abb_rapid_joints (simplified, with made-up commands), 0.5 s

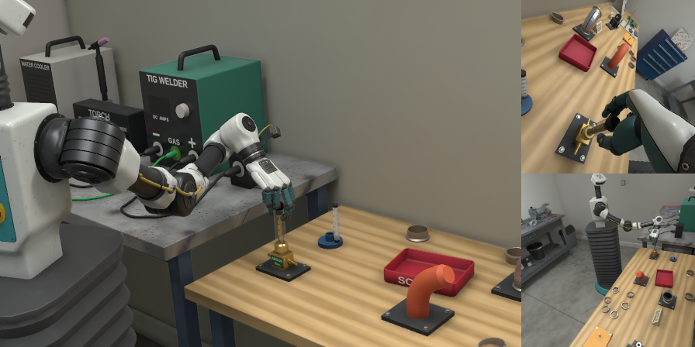R joints 50 -1 48 -37 -113 108, 551 -321 157, 0 0 -100, -45 -89 0, 29, tips 15 24 125, 24 68 125, 7 69 125, -10 41 66, -21 39 59. Torso joints 453. Base. Camera -1141 -977 916, 87 36 -34, 35 -93 -8
MoveAbsJ [49.9,-1.4,48.5,-36.6,-112.9,107.6], v10, fine, tool0;
g_MoveTo 29.1;
Set_thumb [14.7,24.5,124.6];
Set_index [23.8,68.5,125.5];
Set_middle [6.6,68.7,125.4];
Set_ring [-10.2,40.5,66.0];
Set_little [-21.1,39.3,59.2];
Set_torso [452.9];
Set_base [0.0,0.0,0.0];

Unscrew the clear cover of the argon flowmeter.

MoveAbsJ [51.5,-1.2,45.7,-35.4,-114.0,111.2], v30, fine, tool0;
g_MoveTo 26.7;
Set_thumb [14.6,27.0,124.6];
Set_index [23.8,66.5,125.5];
Set_middle [6.6,66.7,125.4];
Set_ring [-10.2,40.5,65.9];
Set_little [-21.2,39.3,59.0];
Set_base [-0.1,-0.1,0.0];
